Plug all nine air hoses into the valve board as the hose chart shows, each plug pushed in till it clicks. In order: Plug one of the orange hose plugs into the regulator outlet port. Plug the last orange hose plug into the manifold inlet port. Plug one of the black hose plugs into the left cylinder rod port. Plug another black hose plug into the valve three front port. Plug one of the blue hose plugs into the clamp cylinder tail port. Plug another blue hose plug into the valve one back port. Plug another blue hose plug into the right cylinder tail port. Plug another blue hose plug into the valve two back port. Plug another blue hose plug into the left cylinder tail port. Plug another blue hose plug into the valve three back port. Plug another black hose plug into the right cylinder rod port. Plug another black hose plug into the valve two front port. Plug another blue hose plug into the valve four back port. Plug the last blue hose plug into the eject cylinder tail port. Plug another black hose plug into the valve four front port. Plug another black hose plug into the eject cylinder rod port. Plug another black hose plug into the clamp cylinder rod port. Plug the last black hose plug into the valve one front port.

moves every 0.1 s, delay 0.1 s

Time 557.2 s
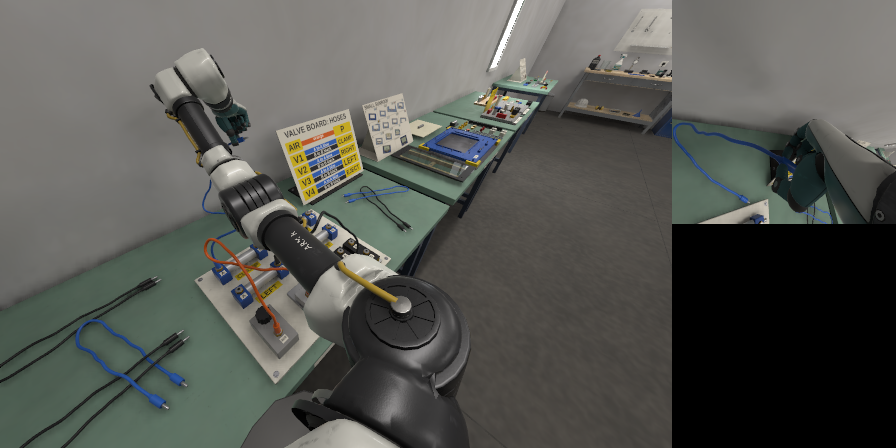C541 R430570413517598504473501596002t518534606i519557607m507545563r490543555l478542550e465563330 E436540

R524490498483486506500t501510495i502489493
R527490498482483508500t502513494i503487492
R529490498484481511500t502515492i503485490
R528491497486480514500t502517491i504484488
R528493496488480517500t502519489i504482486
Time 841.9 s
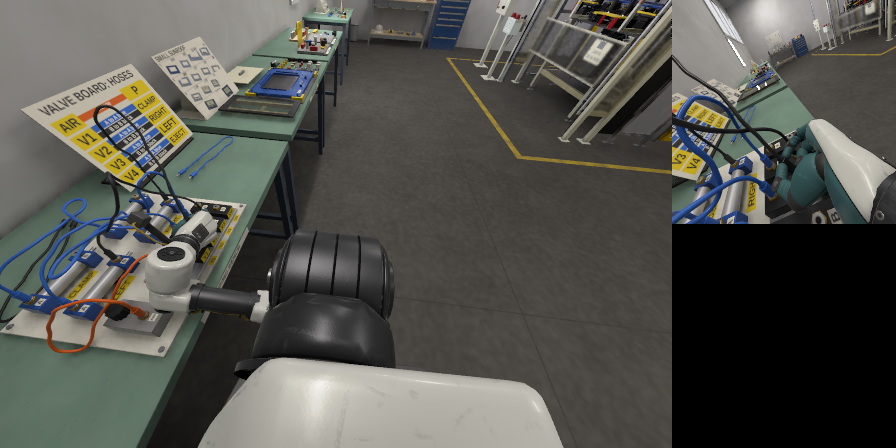C549 R403619350429547553559500580002t519534606i518557608m507545562r490543556l478542551e493630293 E415549

hold
hold
hold
hold
hold
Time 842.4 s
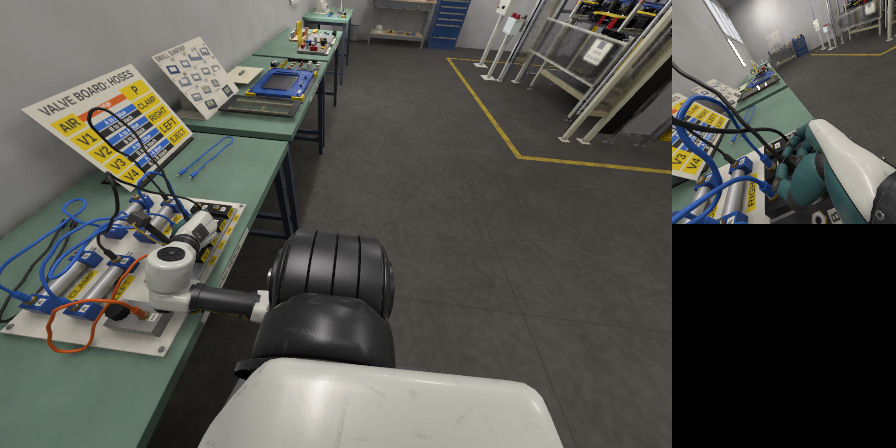C549 R403619350429547553560500580002t519534606i518557608m507545562r490543556l478542551e493630293 E415549

hold
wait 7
R501501501t500509496i502489493
R502504503
R502506502
R501506500
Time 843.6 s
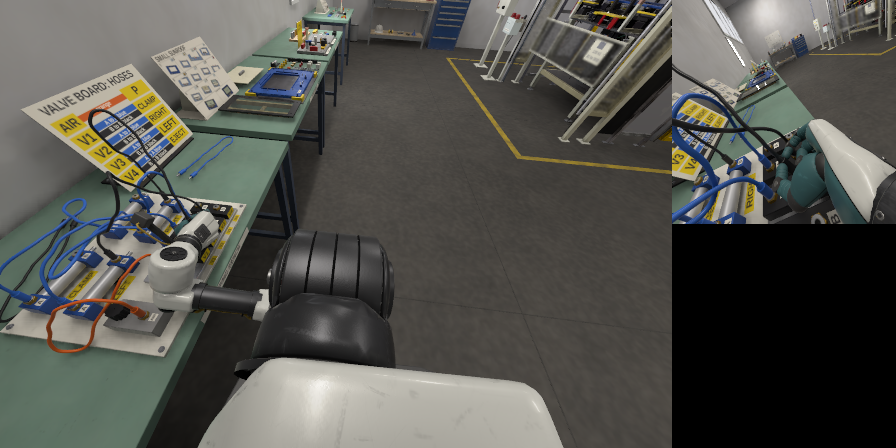C549 R403620351429547553560500580002t518534606i518557608m507545562r490543556l478542551e494630294 E415549

R500505498
R500504498
R501502498
R501501497t500510495i502488492
R502501496t500513494i503486490
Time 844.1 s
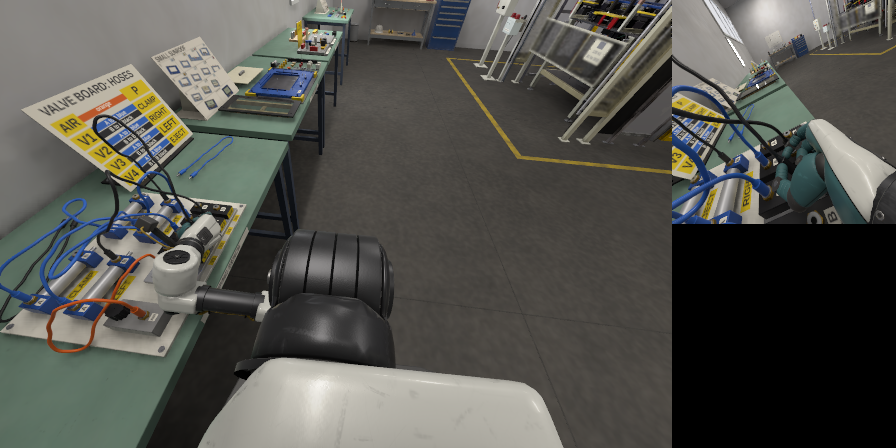C549 R404623350429546553560500580002t519534606i519557608m507545562r490543556l478542551e495630293 E415549

R502500496t500515492i501485489
Rt501517491i500483488
R501501498t502519490i503481486
Rt502521488i504479484
hold
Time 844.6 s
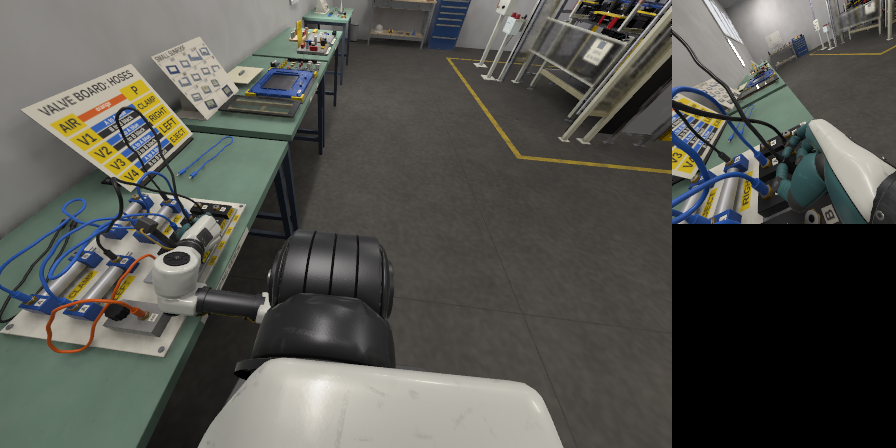C549 R404622349429546553559500580002t518534606i519557608m507545562r490543556l478542551e495630292 E415549

hold
hold
hold
hold
hold
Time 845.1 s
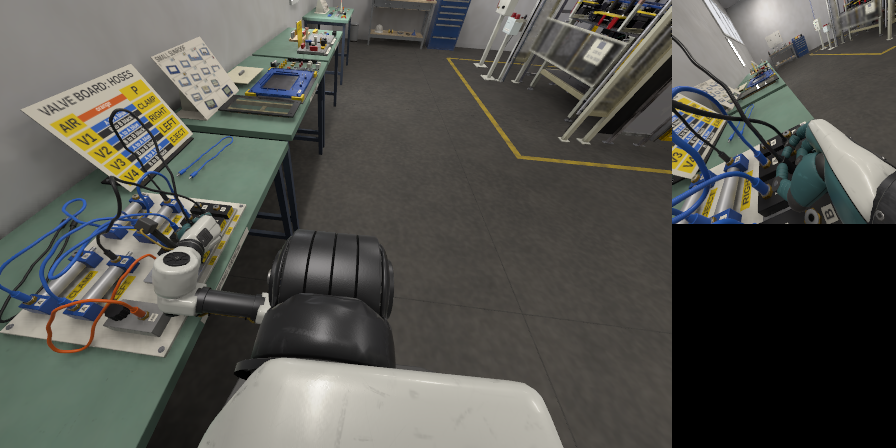C549 R404622349429546553559500580001t518534606i519557608m507545562r490543556l478542551e495630292 E415549

R503501496
R505500494
R506500493
R506500493
R506500493
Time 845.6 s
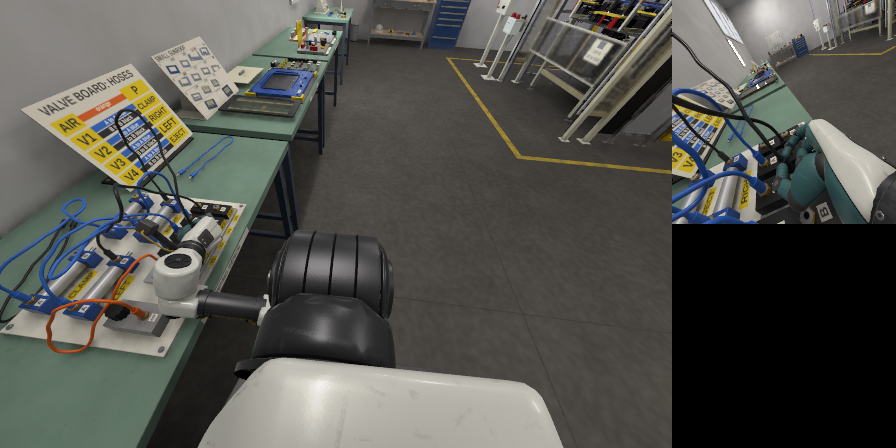C549 R405622348429546553559500580001t518534606i519557609m507545562r490543556l478542551e496631291 E415549

R506501494i504479482
R503501497
R499502499
hold
R500501499
